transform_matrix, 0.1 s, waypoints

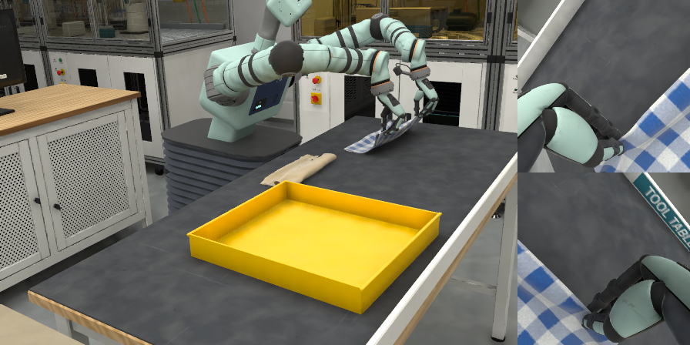R 612 -41 819, -30 2 -95, 95 -8 -30, 0, tips 14 25 104, 18 36 103, 3 36 104. L 630 177 820, -30 2 -95, -95 8 30, 0, tips 13 -27 104, 18 -38 104, 4 -37 105. Base. Camera 1235 -1558 1289, -55 76 -34, 82 57 -5
right matrix: 0.080 0.951 -0.298 0.612 0.997 -0.078 0.020 -0.041 -0.005 -0.298 -0.954 0.819; gripper: 0.000; thumb: 0.014 0.025 0.104; index: 0.018 0.036 0.103; middle: 0.003 0.036 0.104
left matrix: -0.081 -0.951 -0.298 0.630 -0.997 0.077 0.024 0.177 0.000 0.299 -0.954 0.820; gripper: 0.000; thumb: 0.013 -0.027 0.104; index: 0.018 -0.038 0.104; middle: 0.004 -0.037 0.105
base: 0.000 0.000 0.000

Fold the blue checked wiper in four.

right matrix: 0.080 0.935 -0.345 0.635 0.997 -0.076 0.027 -0.042 -0.001 -0.346 -0.938 0.799; thumb: 0.015 0.049 0.095; index: 0.016 0.023 0.096; middle: 0.004 0.030 0.101
left matrix: -0.079 -0.951 -0.297 0.652 -0.997 0.076 0.024 0.176 0.000 0.298 -0.954 0.799; thumb: 0.015 -0.052 0.094; index: 0.016 -0.022 0.096; middle: 0.004 -0.030 0.100
base: 0.000 0.001 0.000
